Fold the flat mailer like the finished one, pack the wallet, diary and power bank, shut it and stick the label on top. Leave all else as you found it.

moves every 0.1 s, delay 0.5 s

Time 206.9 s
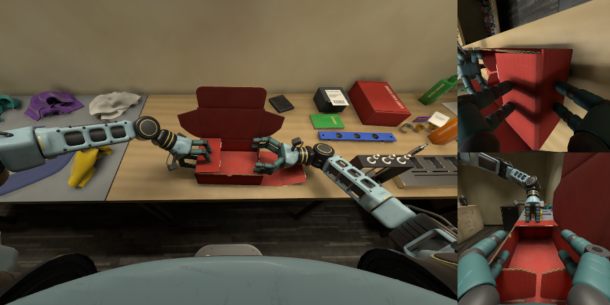C556 R524623330400501502502500600083t519450631i519549631m481550631r481451631e604600260 L478632330565576498424565502057t519537619i519464618m481463619r481537619e391558284 E499556

L496512501500500515500t500495499i500507499m500507499r500492499
Rr500500499 L493510500500500513500t500487497i500518495m500518495r500481495
L491508500500500513500t500492498i500512497m500512497r500488497
L492507500501500512500t500496498i500507497m500507497r500493497
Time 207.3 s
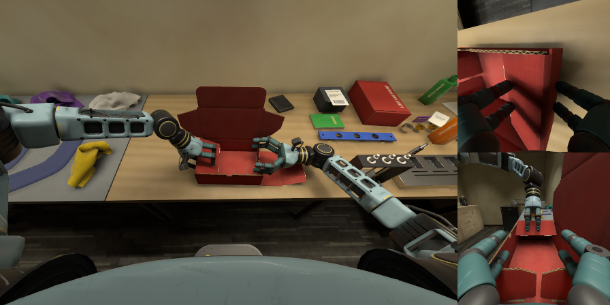C556 R524622330400501502502500600083t519450631i519549631m481550631r481450631e604599260 L478636330539592499408539503058t519537619i519463619m481463619r481537619e401550294 E499556

L493506501501500511500t500498497i500503497m500503497r500495496
L493506501501500510500t500497497i500504496m500504496r500495496e508503504
Rr500500501 L493505501500500509500t500496497i500506496m500506496r500495496e508505504
L494504501500500507500t500496496i500507495m500507495r500495496e506505503
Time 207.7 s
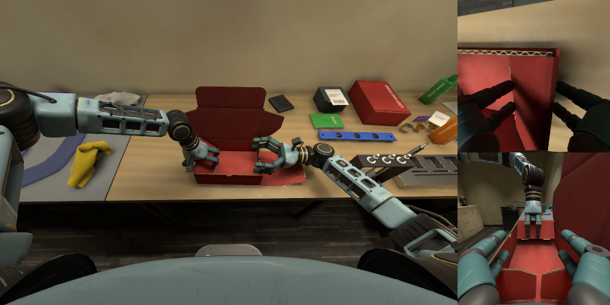C556 R524622329400501502502500600083t519450631i519549631m481549631r481450631e604599260 L477640330522598499402522503048t519532618i519468618m481468619r481532618e408547298 E499556

Lt500494494i500509492m500509492r500493493
Lt500495495i500509492m500509492r500494494
R499500500500500500500 L499500500t500489493i500515489m500515489r500488491
hold
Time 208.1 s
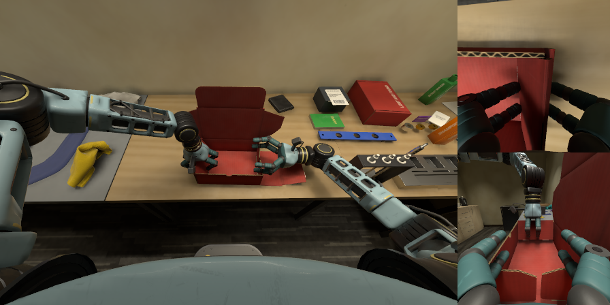C556 R524622330400501502502500600083t519450631i519549631m481549631r481451630e604599260 L474643330509600500400509503035t519526614i519476615m481475615r481523614e412546300 E499556

Rm500501499r500501500 Li500513491m500513491
Li500511492
Lt500495497i500511492m500511492r500492496
Li500511492m500511492
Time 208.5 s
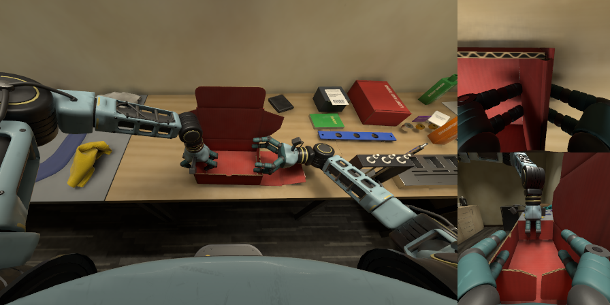C556 R524622329400501502502500600083t519450631i519549631m481549631r481450631e603599260 L473644330502600500400502503025t519520609i519480610m481480610r481517608e414548301 E499556

Li500512491m500512491r500491495
R500505500501500501500 L499500499500500500500t500495497
R500509499501500502500m500501500 L498501498500500501500r500490495
R500509499 L497503498t500494496i500512490m500512490
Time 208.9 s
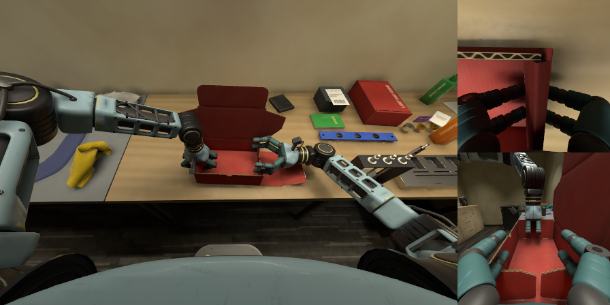C556 R524622329400501502502500600083t519450631i519549631m481549631r481450631e604599258 L473644329502600500400502503015t519514606i519484608m481484608r481514605e414547300 E499556

R499509499501500501500 L498504498500500501500r500490495
Rr500501500 L499506499i500513489m500513489
Rm500501500 L500506500t500495496i500513489
Rm500501501 Li500514488m500514488r500490494
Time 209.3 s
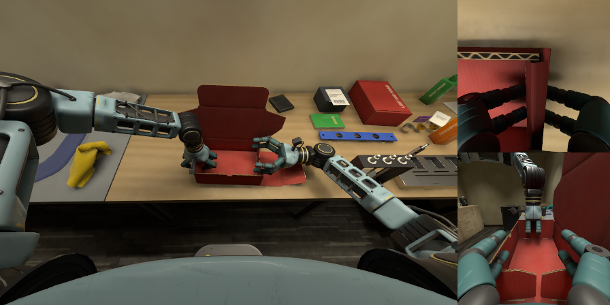C556 R524622329400501502502500600083t519450631i519549631m481549630r481450631e604599258 L473644329502600500400502503013t519514606i519485608m481485608r481513605e414547300 E499556

Lt500494495r500489494
Rm500501501 Lm500513488r500489494
Li500513488m500513488
Rr500499500 Li500514487m500514487r500489493
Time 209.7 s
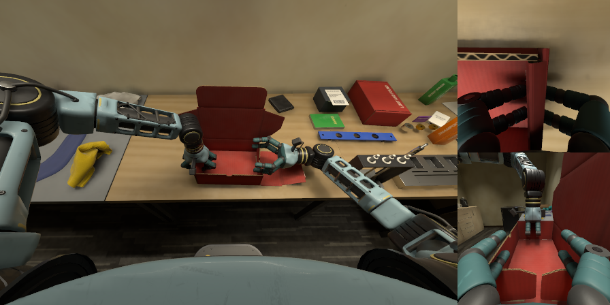C556 R524622329400500502502500600083t519450631i519549631m481549631r481451631e603600259 L472645330501600500400501502010t519512606i519486608m481486608r481512605e415548301 E499556

Lt500494494
Lt500493494i500514486m500514486r500488493
L501501500i500515486m500514486
Rm500500499 Lt500494494i500513487m500513487r500490494
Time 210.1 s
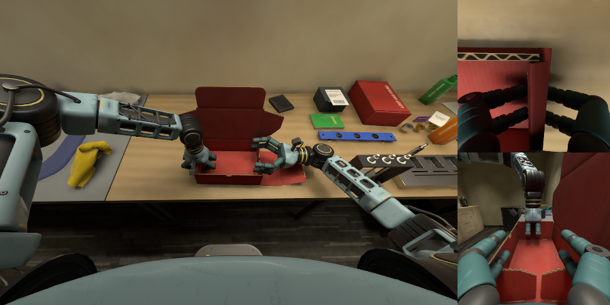C556 R524622329400500502502500600083t519450631i519549631m481550631r481452631e604600260 L472646330501600500400501502008t519512606i519487607m481487607r481511604e415549301 E499556

L502502500t500497497i500510491m500510491r500493498
L502504500t500499498i500507493m500507493r500496500
L502508500t500500499i500505495m500505495r500498502
L502512500t500500499i500504496m500504496r500499502
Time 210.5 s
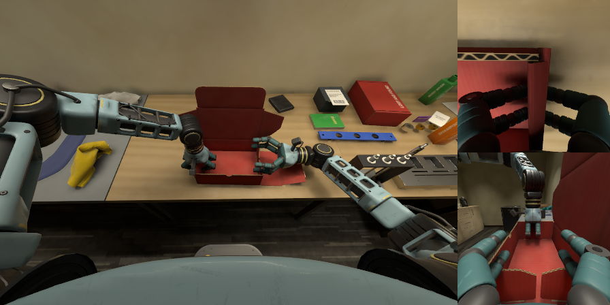C556 R524622330400500502502500600083t519450631i519549631m481550632r481451631e604600260 L472646330501600500400501502008t519511605i519488607m481488607r481511604e415549301 E499556

L502516500i500502497m500502497r500500502
L501517500t500500499i500501499r500497499
L501517499t500500499m500500499r500497499
Rm500499500r500498500 Lt500497500i500503500m500502500r500494499
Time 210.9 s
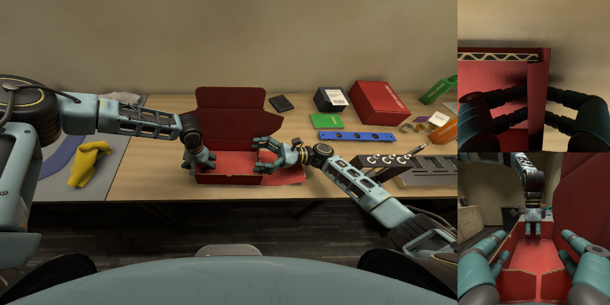C556 R524622330400500502502500600083t519450631i519549631m481549631r481451631e604600260 L472646330501600500400501502008t519512606i519488607m481488607r481511604e415549302 E499556

Rr500497500 Li500502500r500495499
hold
Li500501500
Rr500497499 Lm500501500
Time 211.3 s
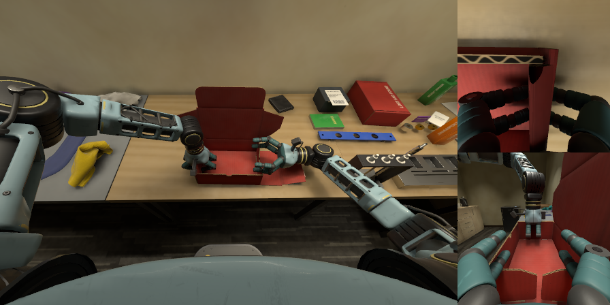C556 R524622330400500502502499600083t519450631i519549631m481550631r481452631e603600261 L473647331501600500400501502008t519514606i519489605m481489605r481513606e415550303 E499556

hold
Rr500497499 L500502502
hold
Rm500499501 L500502503500500500500
Rr500497500 Lr500496499
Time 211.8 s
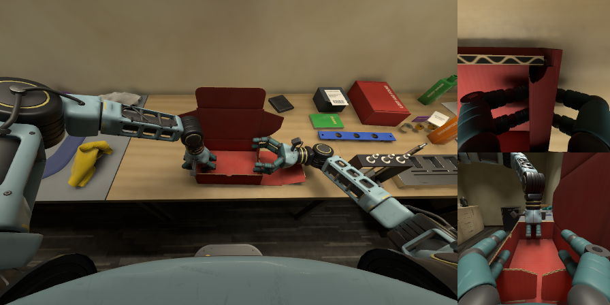C556 R524622330400500502502500600083t519450631i519549631m481550631r481452631e603600261 L472647331501600500400501502007t519513607i519490605m481490605r481513605e415550303 E499556

L500501501
Rm500501500r500498500
hold
L501501501
Rr500499500
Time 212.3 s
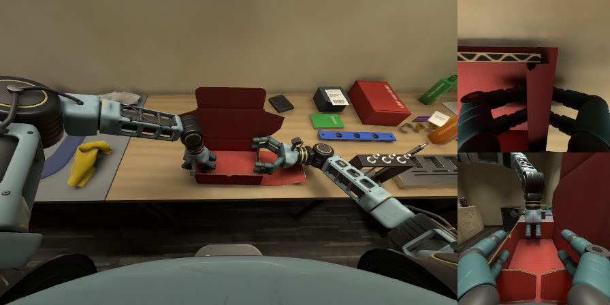C556 R524622330400500502502500600083t519450631i519549631m481548631r481450631e604600260 L472647330500600500400500502007t519513607i519490606m481490605r481512606e415550302 E499556

Rm500502500 L500500500500500500500
Rr500499500
Rm500502499r500500499
Rr500501499
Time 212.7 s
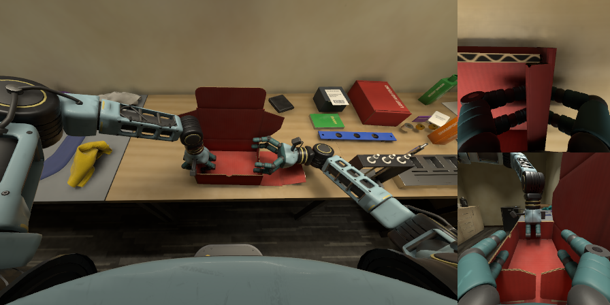C556 R524622330400500502502500600083t519450631i519549631m481548632r481449631e603600260 L472647330500600500400500502007t519512607i519490606m481490606r481512606e415549302 E499556

Rr500501500 L501503500t500499499r500498498
Rm500503499 L502511500t500499500i500501500m500501500r500499500
L502516499t500502500i500498500m500498500r500502500
L502516499499501499500
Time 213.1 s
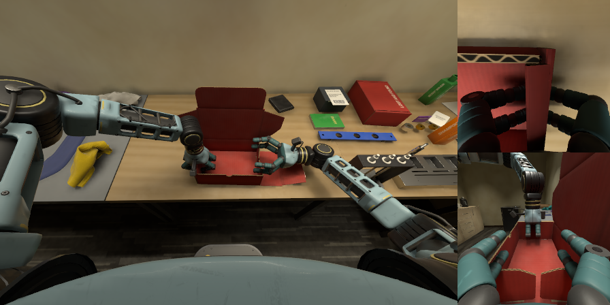C556 R524622330400500502502500600083t519450631i519549631m481548632r481449631e603600260 L472647330500600501400500502007t519512607i519490606m481490606r481512607e415549301 E499556

Rm500502500 L502516499499501500500
hold
hold
Rr500498500
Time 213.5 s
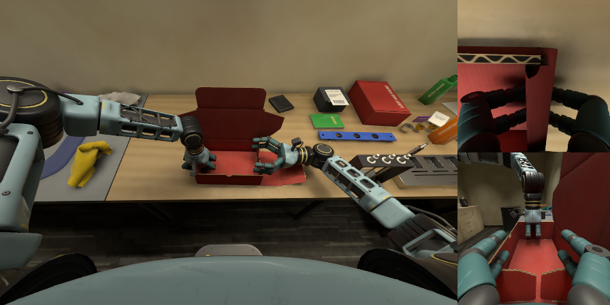C556 R524622330400500502502500600083t519450631i519549631m481549631r481451631e604600260 L472647330500600501400500502006t519512607i519490606m481490606r481512606e415550302 E499556

Lr500499500
Rm500500501r500497500
Rm500499501
hold
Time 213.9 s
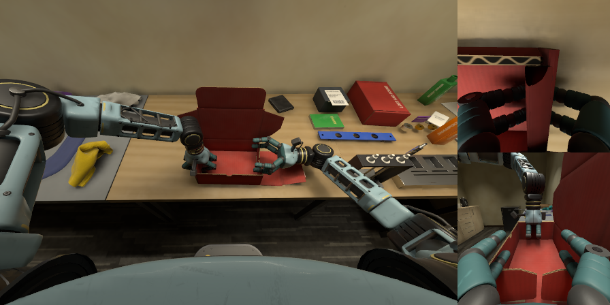C556 R524623330400500502502500600083t519450631i519549631m481551631r481452631e603600261 L473648331502600501400502503011t519514607i519488606m481488606r481514607e415551303 E499556

Rm500499500 Lt500499500
Lt500502500i500498500m500498500r500501500
L500511500r500502500
L500505500t500503500i500498500m500498500
L500499500t500501500
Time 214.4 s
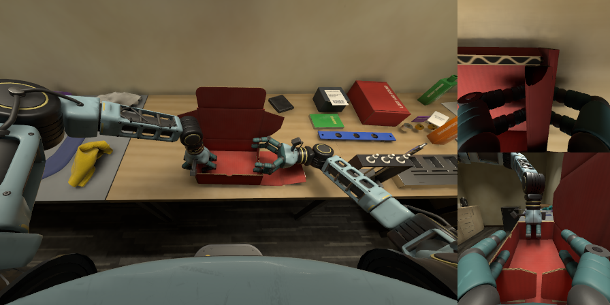C556 R524622330400500502502500600083t519450631i519549631m481550631r481451631e603600261 L473647331502600500400502503011t519514607i519488606m481488606r481514607e415551302 E499556

L500493500i500498501m500498501r500501501
L500492500t500501501i500497502m500497502r500502501
Rm500501499 Lt500499502i500497503m500497503r500500502
L499499500t500500501i500501501m500501501r500499501
Rr500501499 L499504500t500498499i500505498m500504498r500496499
Rm500502499 L499508500t500500501i500501500m500501500r500500501
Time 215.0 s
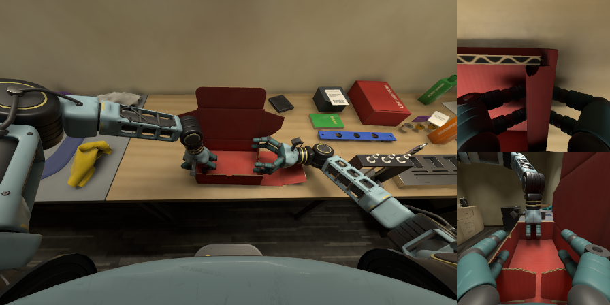C556 R524622330400500502502500600083t519450631i519549631m481549631r481450631e603600260 L473647330502600500400502503015t519517607i519486606m481486606r481516607e414550302 E499556

Rm500503499r500502499 L499510500t500500501m500500501
Rm500503500r500502500 L499509500t500500501
Rm500504500
Lt500495500m500505501r500495500
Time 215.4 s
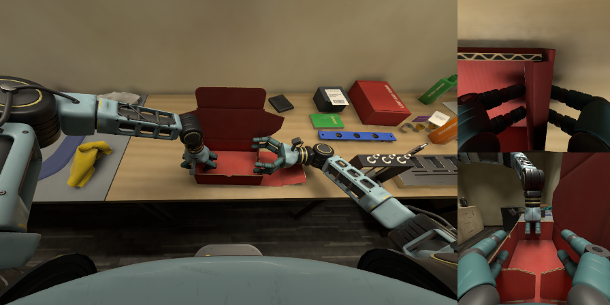C556 R524622330400500502502500600083t519450631i519549631m481547631r481449631e603600260 L472645330501600500400501503018t519517609i519483609m481483609r481516608e414549301 E499556

Rr500501501 Lt500495500m500505500
Lt500495500m500500499r500495500
Lt500499499i500502500m500501499r500499499
Rm500502500 Lt500498497i500504498m500504497r500497497
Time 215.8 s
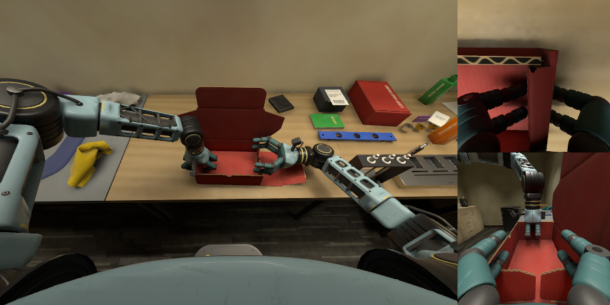C556 R524622330400500502502500600083t519450631i519549631m481548631r481450630e603600260 L472647330501600500400501503016t519516609i519484609m481484609r481516609e415550302 E499556

Lt500497496i500507496m500508495r500495495
L500505501r500494495
L500508501t500496497i500505497m500505497r500493496
L500511501t500496498i500503499m500503499
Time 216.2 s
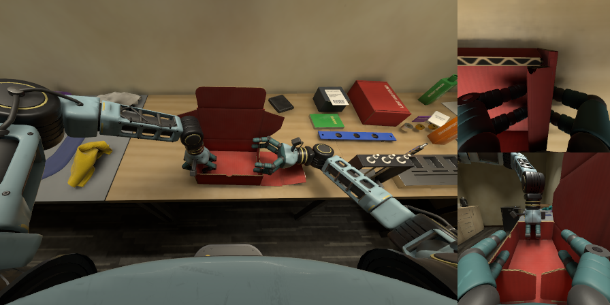C556 R524622330400500502502500600083t519450631i519549631m481549631r481451631e603600260 L472647330500600500400500503013t519513610i519484609m481487610r481513610e415550302 E499556

L500514500m500502500
Rm500501500 L500516500m500504498e504506502
hold
Rr500499500
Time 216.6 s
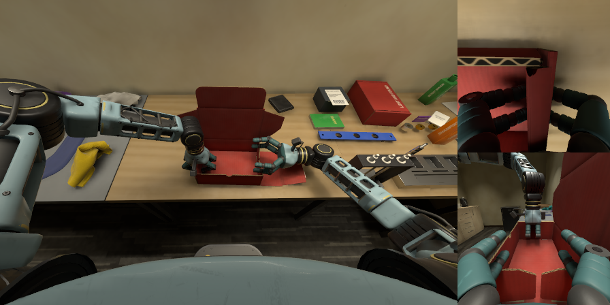C556 R524622330400500502502500600083t519450631i519549631m481550631r481451631e603600260 L472647330500600500400500503007t519512608i519489606m481490607r481512608e415550302 E499556

hold
Rm500499500
hold
Rr500498500
